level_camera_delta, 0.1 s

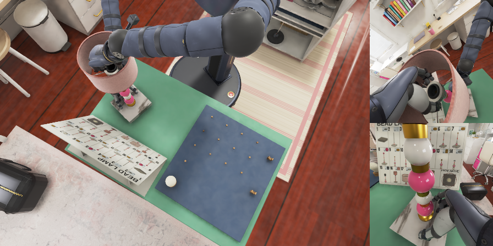R -264 1038 442, 45 81 -38, -64 0 -77, 59, tips 16 -3 124, 15 97 125, 6 43 75, -10 41 66, -22 39 59. L -254 726 432, 0 100 0, 94 0 -34, 57, tips 15 -11 124, 24 -83 125, 6 -83 126, -10 -40 66, -21 -40 59. Base. Camera 1081, 0 95 30, 100 0 0

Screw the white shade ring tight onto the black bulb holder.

R499513503501500501485t489505499i499498500m500500500r500500500l500500500 L498501498500473500501t500500500i500500500m500500500r500500500l500500500 B500500500
